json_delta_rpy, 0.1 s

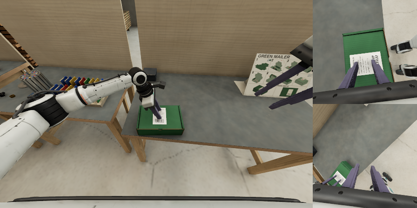R 366 -330 1137, 29 0 -96, -83 -50 -25, 39. L 503 -14 876, 0 -34 -94, -100 -1 0, 46. Base. Head 0 48. Camera 149 0 1355, 66 0 -75, 0 -100 0

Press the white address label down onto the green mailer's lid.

{"left": {"position": {"x": 4.2, "y": -0.2, "z": -3.9}, "rotation": {"roll": 0.0, "pitch": -1.1, "yaw": 0.0}}}
